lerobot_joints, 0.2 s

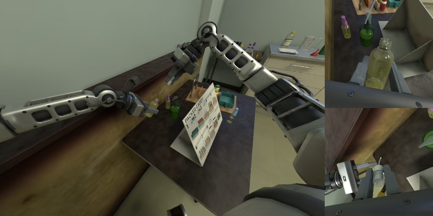R joints 71 47 -47 85 -82 90 -151, 524 -202 303, 16 57 -80, 16 -82 -55, 21. L joints 83 22 -94 91 -86 33 -12, 484 -107 199, 17 -76 -62, -97 -24 2, 38. Torso joints 397. Base. Head -19 41. Camera 120 -27 528, 71 -25 -66, -33 -95 0
{"right_j1.pos": 71.1, "right_j2.pos": 47.1, "right_j3.pos": -46.6, "right_j4.pos": 85.3, "right_j5.pos": -81.9, "right_j6.pos": 89.8, "right_j7.pos": -151.3, "right_grip.pos": 19, "left_j1.pos": 82.9, "left_j2.pos": 21.7, "left_j3.pos": -94.0, "left_j4.pos": 91.1, "left_j5.pos": -86.5, "left_j6.pos": 32.8, "left_j7.pos": -11.9, "left_grip.pos": 34, "t1.pos": 396.6, "forward.pos": 0.0, "left.pos": 0.0, "turn_left.pos": 0.0, "pan.pos": -19.0, "tilt.pos": 41.3}

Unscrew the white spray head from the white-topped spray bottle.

{"right_j1.pos": 67.7, "right_j2.pos": 47.5, "right_j3.pos": -46.7, "right_j4.pos": 78.4, "right_j5.pos": -82.6, "right_j6.pos": 85.9, "right_j7.pos": -148.4, "right_grip.pos": 0, "left_j1.pos": 82.9, "left_j2.pos": 13.4, "left_j3.pos": -99.5, "left_j4.pos": 84.8, "left_j5.pos": -100.3, "left_j6.pos": 29.4, "left_j7.pos": 7.8, "left_grip.pos": 0, "t1.pos": 396.5, "forward.pos": -0.1, "left.pos": 0.0, "turn_left.pos": 0.0, "pan.pos": -19.0, "tilt.pos": 41.3}
